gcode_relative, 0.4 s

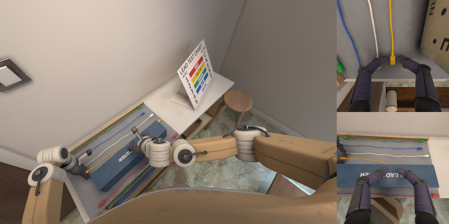R 372 76 166, 60 39 -70, 55 -84 0, 20, tips 0 -19 146, 0 18 147. L 318 349 25, 0 0 -100, -81 -58 0, 20, tips 0 19 146, 0 -18 146. Base. Camera 85 -14 738, 58 -12 -81, -20 -98 0

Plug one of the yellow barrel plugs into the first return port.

T1 G91 G1 X0.0 Y-0.3 Z0.0 A0.0 B0.0 C0.0 S20.3
T2 G91 G1 X0.4 Y-0.1 Z-0.3 A0.0 B0.0 C0.0 S8.5
T2 M100 (thumb) 0.0 -6.1 0.0
T2 M100 (index) 0.0 6.6 -0.2
